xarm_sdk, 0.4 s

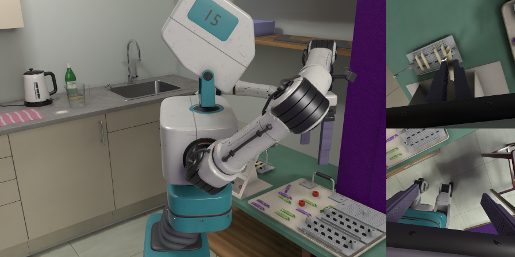R 343 -147 407, 0 0 -100, 0 -100 0, 128. L 406 517 156, -9 29 -95, 28 -91 -30, 12. Base. Camera -27 -1095 821, 5 94 -34, 100 -6 -2
right.set_servo_cartesian([342.5, -147.2, 406.6, -180.0, 0.0, 0.0])
right.set_gripper_position(850)
left.set_servo_cartesian([405.9, 517.0, 156.3, -162.5, -0.1, 17.0])
left.set_gripper_position(79)
base.move(0.0, 0.0, 0.0)

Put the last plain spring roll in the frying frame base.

right.set_servo_cartesian([342.4, -147.3, 406.1, -180.0, 0.0, 0.0])
left.set_servo_cartesian([371.8, 585.8, 153.9, -161.8, -0.3, 31.4])
left.set_gripper_position(78)
base.move(-0.3, 0.1, 0.0)
